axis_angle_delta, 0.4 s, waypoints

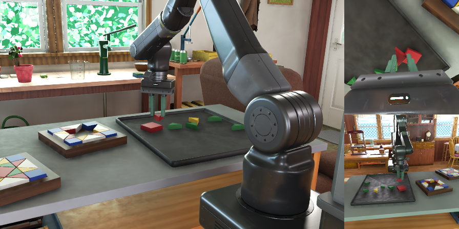R 652 -11 946, 0 0 -100, 70 71 -1, 28. Base. Camera -445 548 1278, 84 -47 -26, -48 -87 2

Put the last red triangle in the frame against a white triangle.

position: 5.7 15.6 0.0; rotation: 0.03 -0.02 1.00 6.8; gripper: 2.4
